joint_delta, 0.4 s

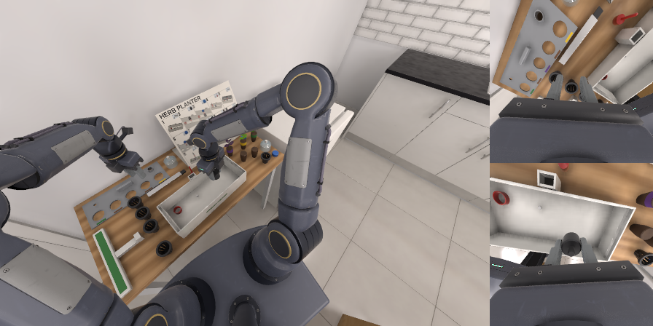R joints -3 30 20 109 -35 55 12, 416 -116 134, 0 0 -100, 53 -85 0, 35. L joints -14 37 -4 81 -19 67 -23, 531 149 181, -1 0 -100, -67 -74 1, 34. Torso joints 505. Base. Camera 37 -37 710, 51 -30 -81, -50 -86 0

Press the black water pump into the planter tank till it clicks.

R387592502425496519604490 L608590527387475493264500 B500500500
